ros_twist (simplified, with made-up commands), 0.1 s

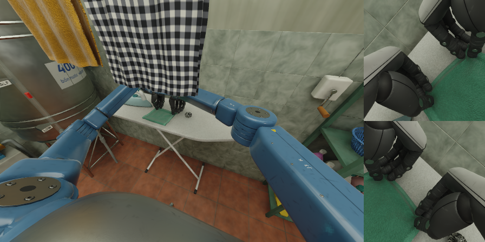R 821 379 904, -6 8 -100, 96 27 -4, 4, tips 22 47 177, 30 71 178, 6 74 178, -18 70 173, -39 72 155. L 829 515 903, -5 2 -100, -93 36 5, 5, tips 21 -50 177, 30 -80 178, 6 -72 178, -18 -70 172, -39 -73 155. Camera 136 36 1465, 70 28 -65, 37 -93 0

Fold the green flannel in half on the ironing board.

right_twist: {linear: {x: 0.002, y: 0.003, z: 0.010}, angular: {x: 0.00, y: 0.00, z: 0.00}}
right_gripper: {position: 0.000}
right_thumb: {thumb_x: 0.000, thumb_y: 0.010, thumb_z: -0.008}
right_index: {index_x: 0.000, index_y: 0.000, index_z: 0.000}
right_middle: {middle_x: 0.000, middle_y: 0.000, middle_z: 0.000}
right_ring: {ring_x: 0.000, ring_y: 0.000, ring_z: 0.000}
right_little: {little_x: 0.000, little_y: 0.000, little_z: 0.000}
left_twist: {linear: {x: 0.002, y: 0.005, z: 0.015}, angular: {x: 0.00, y: 0.00, z: 0.00}}
left_gripper: {position: 0.000}
left_thumb: {thumb_x: 0.000, thumb_y: 0.000, thumb_z: 0.000}
left_index: {index_x: 0.000, index_y: 0.000, index_z: 0.000}
left_middle: {middle_x: 0.000, middle_y: 0.000, middle_z: 0.000}
left_ring: {ring_x: 0.000, ring_y: 0.000, ring_z: 0.000}
left_little: {little_x: 0.000, little_y: 0.000, little_z: 0.000}
